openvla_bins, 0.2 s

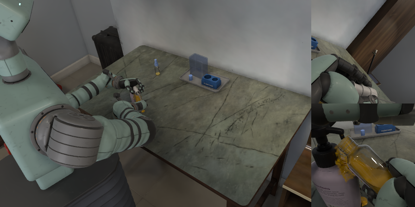R -84 12 1321, -20 9 97, 94 -26 22, 0, tips -6 14 97, 17 29 65, 5 24 60. L -83 -56 1218, 35 59 -73, -93 33 -18, 13, tips 14 -26 104, 18 -51 105, 3 -53 105. Base. Camera 887, -14 -76 -64

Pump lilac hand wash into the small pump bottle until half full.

130 128 128 130 129 124 6 128 128 128 128 128 128 128 128 128 128 130 130 128 128 128 2 128 128 128 128 128 128 128 128 128 128 128 128
